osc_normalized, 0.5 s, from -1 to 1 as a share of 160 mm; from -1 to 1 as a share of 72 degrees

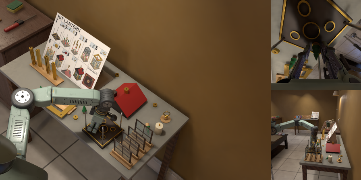R 726 -104 48, -4 25 -97, -100 -10 1, 35. Base. Camera -199 -516 1504, 64 15 -75, 32 -94 8

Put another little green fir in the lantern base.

[-0.001, -0.002, 0.675, 0.000, 0.000, 0.000, 0.42, 0.000, 0.000, 0.000]
